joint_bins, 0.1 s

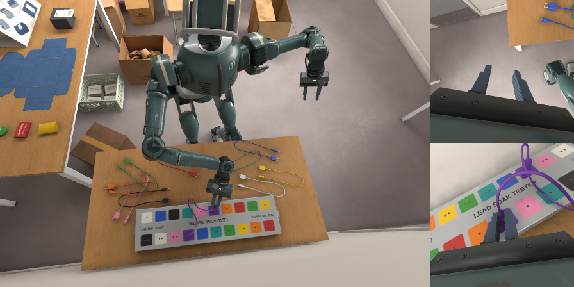R joints 82 26 -103 91 -149 89 109, 600 -189 73, 65 -46 -61, -58 -82 1, 11. L joints 120 98 -88 136 -89 103 0, 314 398 256, 35 13 -93, -53 -79 -31, 42. Torso joints 305. Base. Camera 697 -267 1045, -37 18 -91, 36 93 4

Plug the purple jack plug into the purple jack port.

128 128 128 128 128 128 128 0 128 128 128 128 128 128 128 98 128 128 128 128
